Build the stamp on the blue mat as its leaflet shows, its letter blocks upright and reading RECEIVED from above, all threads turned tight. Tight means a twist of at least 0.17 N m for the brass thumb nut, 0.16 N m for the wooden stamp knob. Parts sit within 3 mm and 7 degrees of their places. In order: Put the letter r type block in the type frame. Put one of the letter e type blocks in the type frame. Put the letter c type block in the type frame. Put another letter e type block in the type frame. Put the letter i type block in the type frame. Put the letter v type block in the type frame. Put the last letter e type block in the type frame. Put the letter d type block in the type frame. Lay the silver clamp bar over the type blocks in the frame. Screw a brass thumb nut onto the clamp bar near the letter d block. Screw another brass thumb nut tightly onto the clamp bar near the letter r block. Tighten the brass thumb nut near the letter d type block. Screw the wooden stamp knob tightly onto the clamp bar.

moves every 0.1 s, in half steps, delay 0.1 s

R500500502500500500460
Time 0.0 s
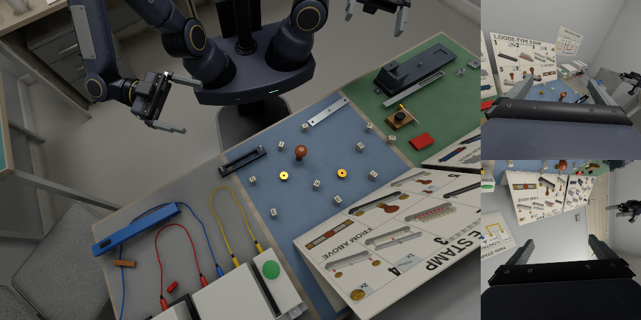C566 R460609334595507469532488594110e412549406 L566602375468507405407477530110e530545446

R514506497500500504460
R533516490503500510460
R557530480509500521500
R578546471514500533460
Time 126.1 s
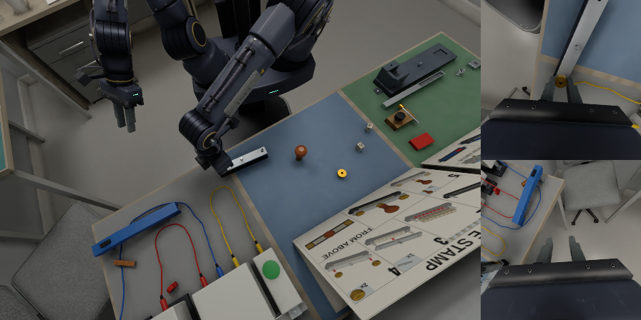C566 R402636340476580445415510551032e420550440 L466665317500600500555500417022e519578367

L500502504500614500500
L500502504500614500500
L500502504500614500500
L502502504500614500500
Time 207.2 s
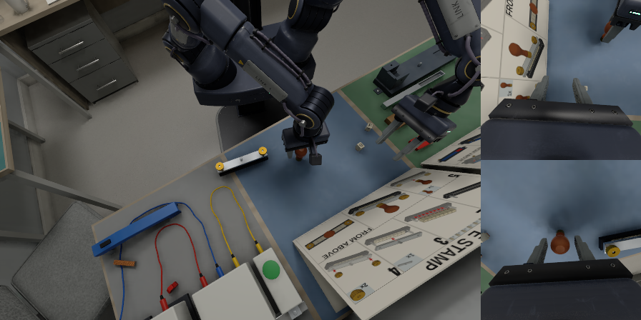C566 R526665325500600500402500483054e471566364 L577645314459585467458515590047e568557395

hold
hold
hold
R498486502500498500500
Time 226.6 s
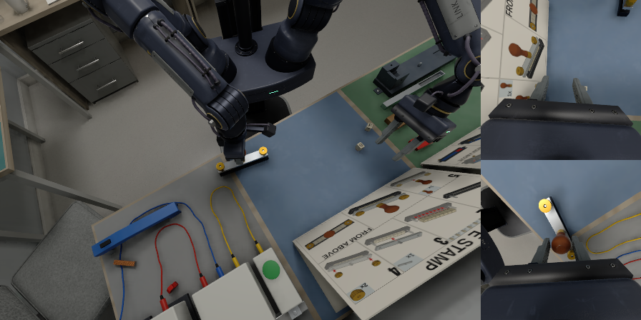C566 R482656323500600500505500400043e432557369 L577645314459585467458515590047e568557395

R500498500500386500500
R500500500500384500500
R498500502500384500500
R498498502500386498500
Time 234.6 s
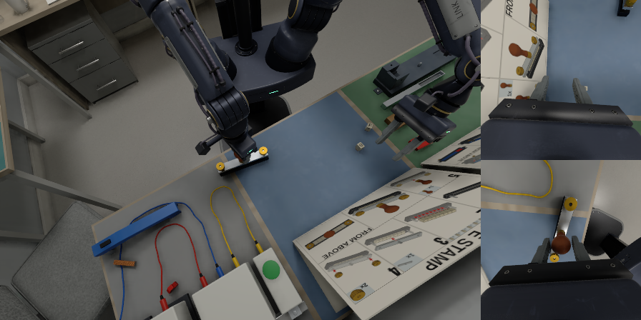C566 R482657323500600500430500571043e447552376 L577645314459585467458515590047e568557395

R498498502500386500500
R498500502500384500500
R498500502500386500500
R500498502500388500500
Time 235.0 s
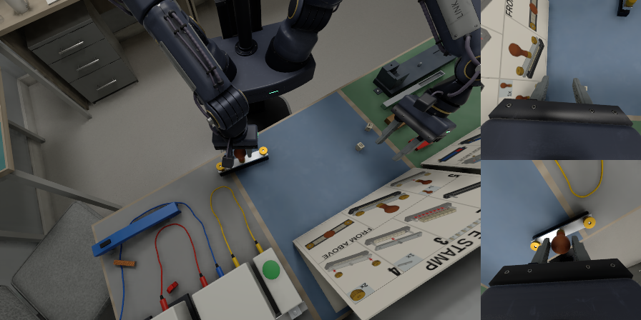C566 R482656323500600500400500493043e441553374 L577645314459585467458515590047e568557395

R500498502500386500500
R500498500500384500500
R498500500500384500500
R498500502500386500500
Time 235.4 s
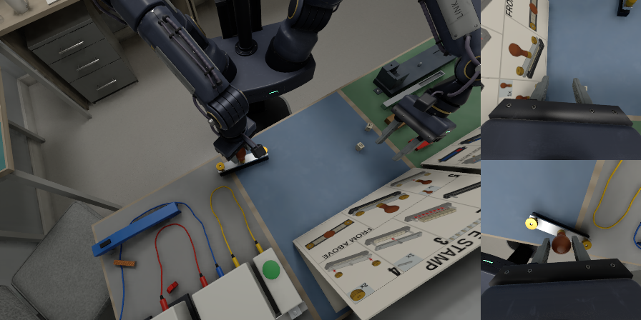C566 R482656323500600500440500420043e436555371 L577645314459585467458515590047e568557395

R498500502500386500500
R500498502500388500500
R500498502500388500500
R498500502500386500500
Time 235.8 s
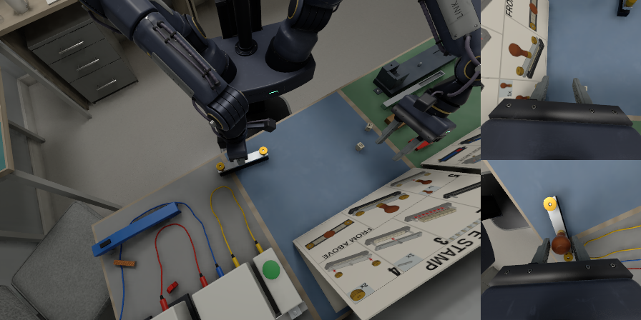C566 R482656323500600500521500402043e431558368 L577645314459585467458515590047e568556395

R498500502500386500500
R498500502500386500500
R500498502500386500500
R500498500500384500500
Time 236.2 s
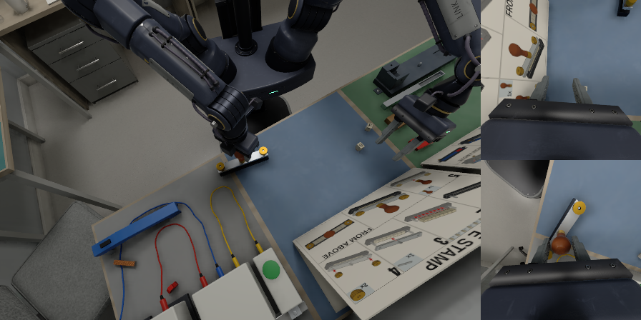C566 R482656323500600500592500461043e426562364 L577645314459585467458515590047e568556395

R498498500500384500500e475522482
R498500502500386498500
R498500502500400498500
R500500502500420500500
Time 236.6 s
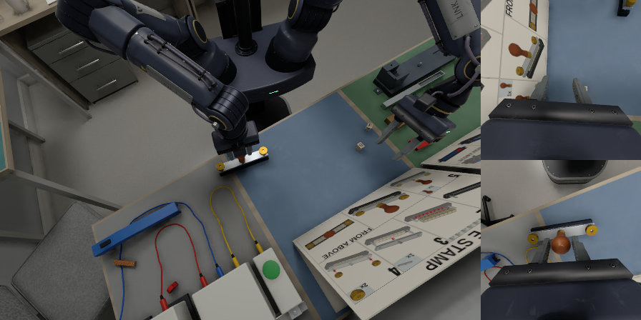C566 R482656323500600500594500534043e422565361 L577645314459585467458515590047e568557395

R500498502500450500500
R500498502500478500500
hold
hold
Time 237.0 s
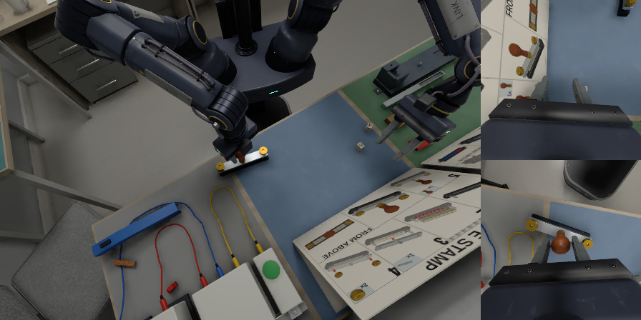C566 R482656323500600500573500569043e420567360 L577644314459585467458515590047e568557395

hold
R498500502500500500479
hold
hold
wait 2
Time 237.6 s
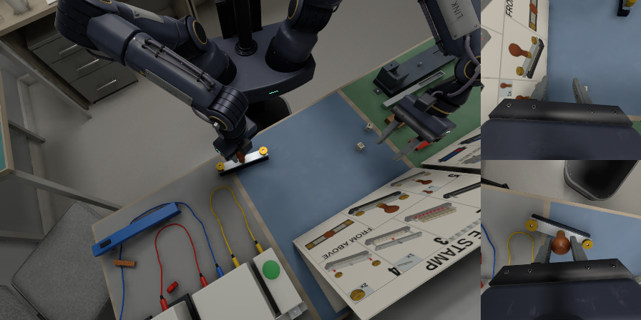C566 R482657323500600500573500569035e420567360 L577645314459585467458515590047e568557395

R500498502
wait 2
R500500502
R500504502
R500506502500512500500
R500506502500532500500
R500506502500560500500
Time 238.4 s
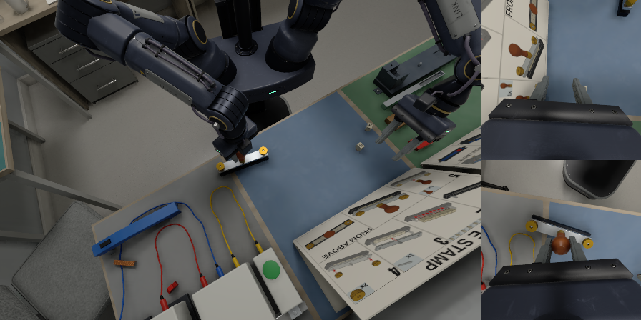C566 R482657323500600500580500561034e420566360 L576644315459585467458515590047e568557395

R500508502498590500500
R500508502498608500500
R498508502500612500500
R498508502500612500500
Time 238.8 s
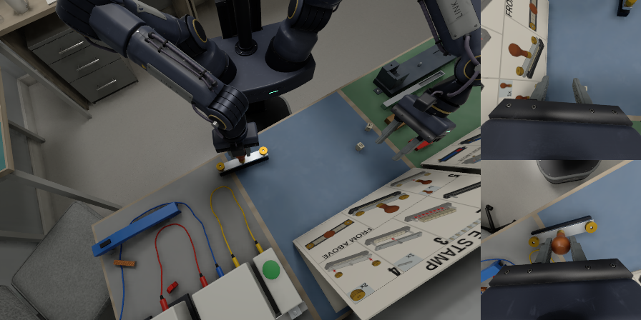C566 R482657323500600500600500503034e423564362 L576645315459585467458515590047e568557395

R498508502500616500500
R498508502500614500500
R498508502500612500500
R498508502500612500500
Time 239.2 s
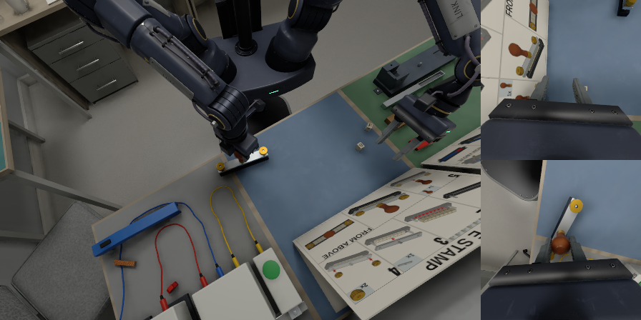C566 R482657323500600500569500427034e428560365 L577645315459585467458515590047e568557395

R498508502500614500500
R498508502500614500500
R498508502500614500500
R496508502500612500500
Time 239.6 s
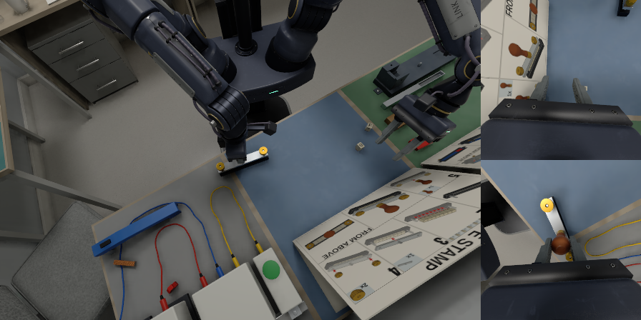C566 R482657323500600500492500400034e432558368 L577645314459585467458515590047e568557395

R496508504500614500500
R496508504500614500500
R498508504500612500500
R498508504500612500500
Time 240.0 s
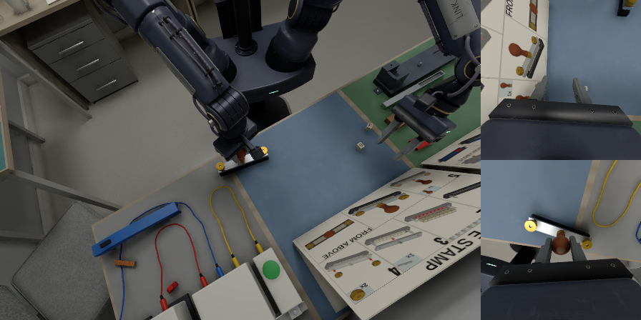C566 R482657323500600500415500448034e438555372 L577645314459585467458515590047e568557395

R498508504500612500500
R498508504502612500500
R498508504502614500500
R498508504500612500500
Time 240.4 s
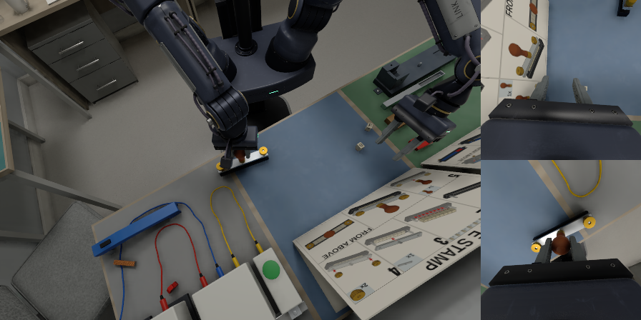C566 R482657323500600500402500518034e442553374 L577645314459585467458515590047e568557395

R498508504500614500500
R500508504500614500500
R500508504500614500500
R500508504500614500500
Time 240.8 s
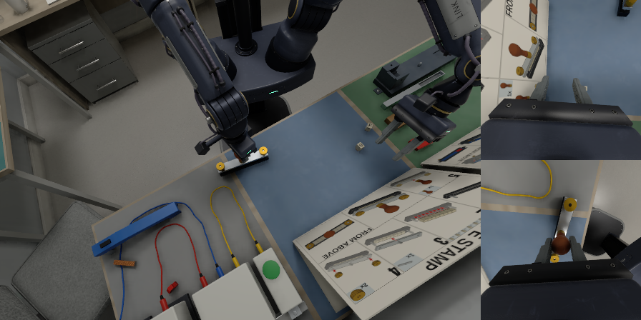C566 R482657323500600500448500585034e448552377 L577644314459585467458515590047e568557395

R500508504500612500500
R500508504500612500500e531502508
R500508502500612500500e531502508
R500506502500588500500e529502508
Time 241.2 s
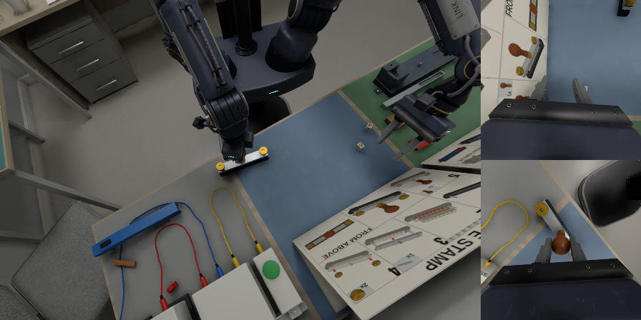C566 R482657323500600500528500596034e454552380 L577645315459585467458515590047e568557395

R500500502500544500500
R500498502
hold
hold
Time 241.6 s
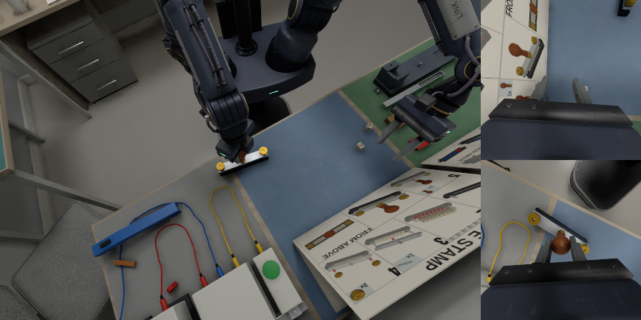C566 R482657323500600500555500584034e458552381 L577644314459585467458515590047e568557395

R500498502498500500510
R500498502500500500509
hold
hold
R498498502
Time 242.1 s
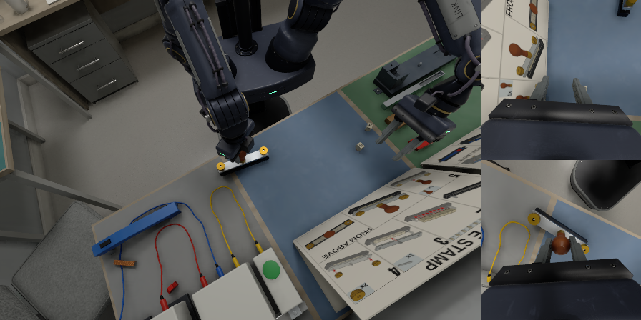C566 R482657323500600500555500584034e458552381 L577644314459585467458515590047e568557395

hold
R498500502498488498500
R498500502500468498500
R498500502500440500500
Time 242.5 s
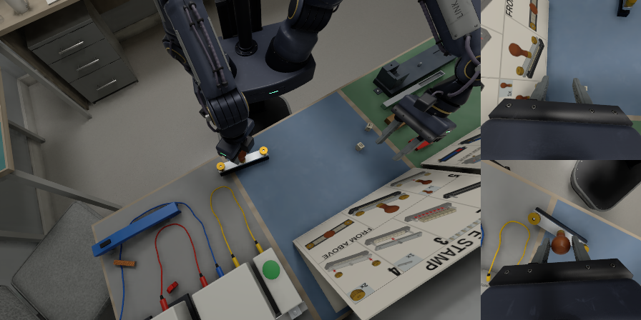C566 R482657323500600500552500586043e457551381 L577645314459585467458515590047e568557395

R500498500500414500500
R498498500500398500500
R498498502500394500500
R498500502500392500500
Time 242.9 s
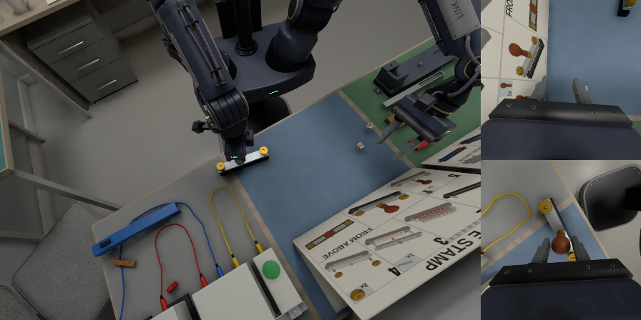C566 R482657323500600500495500600043e452552379 L577645314459585467458515590047e568557395

R498500502500394500500
R498500502500392500500
R498498502500394500500
R500498500500392500500
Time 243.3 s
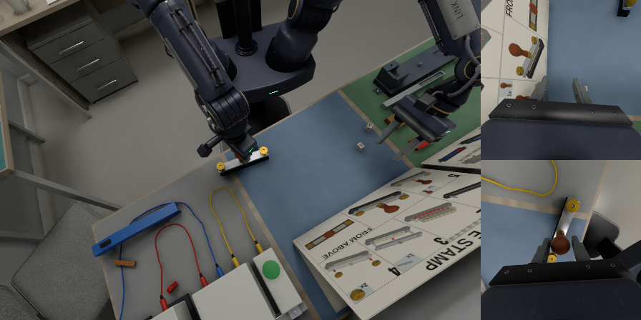C566 R482657323500600500424500565043e446553376 L577645314459585467458515590047e568557395

R500500500500390500500
R498500502500394500500
R498498502500394500500
R498498502500394500500
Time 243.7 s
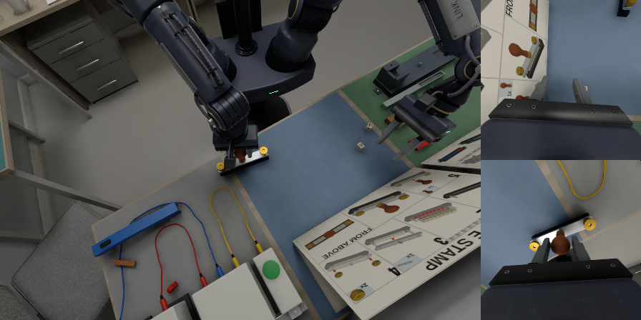C566 R482657323500600500400500490043e440554373 L577645314459585467458515590047e568557395

R498500502500392500500
R498500502500394500500
R500498500500394500500
R500498500500392500500
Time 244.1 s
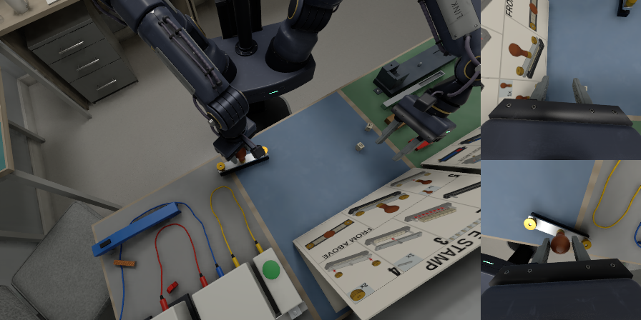C566 R482657323500600499438500422043e436556371 L577645314459585467458515590047e568557395

R498500502500392500500
R498500502500394500500
R498500502500394500500
R500498502500392500500
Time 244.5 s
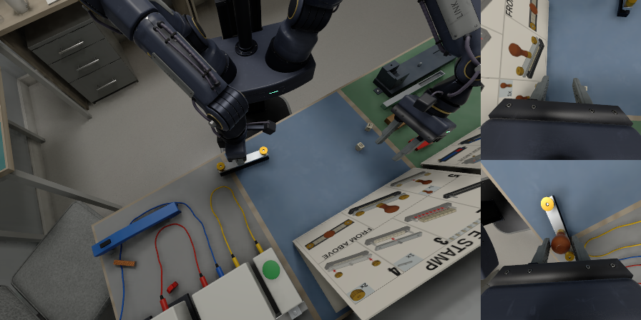C566 R482657323500600500514500401043e431558368 L577645314459585467458515590047e568557395

R500498502500392500500
R498498500500406500500
R498500502500424500500
R500500502500454500500
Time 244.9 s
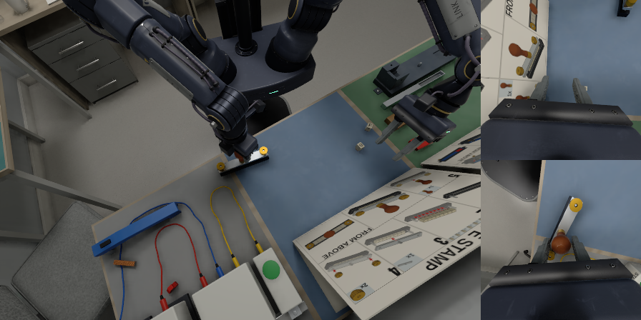C566 R482657323500600500580500440043e427561365 L577645314459585467458515590047e568557395

hold
R498498500500496500500
hold
hold
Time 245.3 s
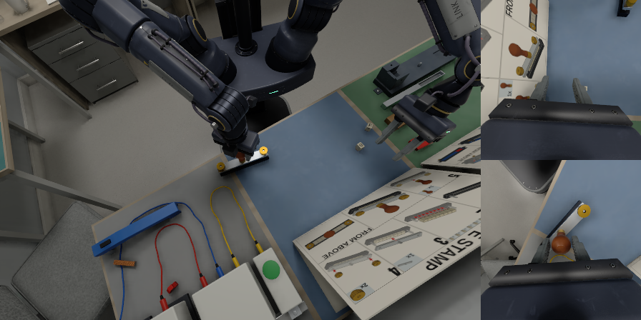C566 R482657323500600500591500458043e426561364 L577645314459585467458515590047e568557395

R500500502498502500479
hold
R498498502500500500500
R498498502
